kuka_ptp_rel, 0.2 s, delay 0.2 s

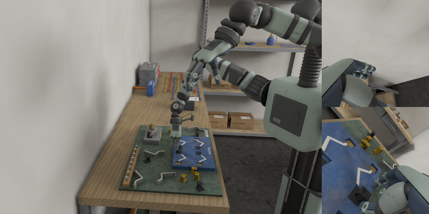R joints 129 46 -32 101 -40 -26 -97, 371 -400 926, -1 2 -100, 53 85 1, 19, tips 13 17 104, 13 62 105, 5 36 62, -8 34 55. L joints 157 -9 28 54 42 -60 -17, 567 57 1414, 0 0 -100, -100 0 0, 81, tips 13 10 103, 18 -89 104, 3 -89 105, -11 -90 102. Torso joints 826. Base. Camera 951 604 1613, -40 -84 -38, -90 43 2

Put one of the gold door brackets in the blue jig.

R: PTP_REL {A1 1.30, A2 -0.92, A3 1.48, A4 3.28, A5 2.62, A6 7.26, A7 5.71}
R: GRIP(23.7)
L: PTP_REL {A1 -0.03, A2 -0.06, A3 -0.02, A4 -0.07, A5 0.00, A6 -0.04, A7 0.02}
